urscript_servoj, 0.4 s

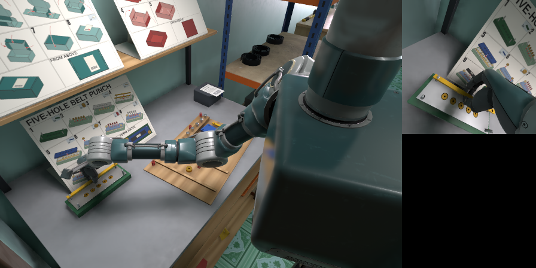R joints 30 13 -29 75 -2 -70 49, 645 -131 55, 1 2 -100, 93 -37 0, 6, tips 15 36 124, 23 57 125, 6 57 125, -10 43 56, -22 42 51. Torso joints 813. Base. Camera 141 264 736, 20 -73 -66, -96 -29 3
servoj([0.5246, 0.2249, -0.5139, 1.3090, -0.0363, -1.2187, 0.8629])
rq_move(239)
set_thumb([0.015, 0.036, 0.124])
set_index([0.023, 0.057, 0.125])
set_middle([0.006, 0.057, 0.125])
set_ring([-0.010, 0.043, 0.056])
set_little([-0.022, 0.042, 0.051])
set_torso([0.813])
set_base([0.000, 0.000, 0.0000])

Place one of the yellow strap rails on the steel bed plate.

servoj([0.5248, 0.2244, -0.5136, 1.3039, -0.0367, -1.2141, 0.8630])
rq_move(255)
set_thumb([0.016, 0.051, 0.119])
set_index([0.022, 0.049, 0.122])
set_middle([0.006, 0.050, 0.123])
set_ring([-0.011, 0.043, 0.056])
